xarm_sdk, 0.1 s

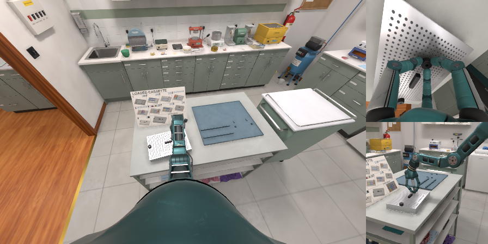R 578 56 59, -19 -5 -98, -94 -28 20, 21, tips 0 -20 152, 16 9 152, -16 9 152. Base. Camera 107 2 840, 63 2 -78, 3 -100 0
arm.set_servo_cartesian([577.8, 55.9, 59.2, 168.7, 0.4, -73.4])
arm.set_gripper_position(122)
arm.move_thumb(0.0, -19.9, 152.2)
arm.move_index(15.8, 9.1, 152.0)
arm.move_middle(-16.2, 9.3, 152.3)
base.move(0.0, 0.0, 0.0)

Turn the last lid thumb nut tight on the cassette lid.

arm.set_servo_cartesian([577.0, 56.4, 61.1, 169.0, -0.2, -64.9])
arm.set_gripper_position(136)
arm.move_thumb(0.0, -21.9, 152.2)
arm.move_index(16.8, 10.1, 152.0)
arm.move_middle(-18.2, 10.4, 152.3)
